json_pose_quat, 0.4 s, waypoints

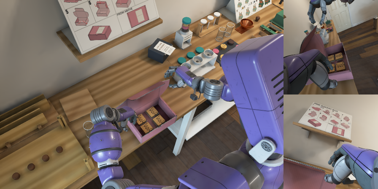R 490 -100 262, 54 26 -80, 84 -17 51, 32, tips 14 24 125, 21 70 126, 4 70 125, -12 71 122. L 469 140 132, -13 -6 -99, -26 97 -3, 32, tips 15 -23 124, 21 -70 125, 4 -70 125, -12 -71 122. Base. Camera 19 439 1121, 46 -37 -81, -61 -79 2
{"right": {"position": [0.490, -0.100, 0.262], "rotation": [0.090, 0.702, 0.638, 0.304], "gripper": 0.032, "thumb": [0.014, 0.024, 0.125], "index": [0.021, 0.070, 0.126], "middle": [0.004, 0.070, 0.125], "ring": [-0.012, 0.071, 0.122]}, "left": {"position": [0.469, 0.140, 0.132], "rotation": [0.068, 0.128, -0.989, 0.022], "gripper": 0.032, "thumb": [0.015, -0.023, 0.124], "index": [0.021, -0.070, 0.125], "middle": [0.004, -0.070, 0.125], "ring": [-0.012, -0.071, 0.122]}, "base": [0.000, 0.000, 0.000]}

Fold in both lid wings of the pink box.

{"right": {"position": [0.518, -0.159, 0.230], "rotation": [-0.159, 0.688, 0.645, 0.293], "thumb": [0.015, 0.024, 0.124], "index": [0.021, 0.071, 0.126], "middle": [0.003, 0.071, 0.126]}, "left": {"position": [0.484, 0.181, 0.160], "rotation": [0.152, 0.322, -0.928, 0.114]}}
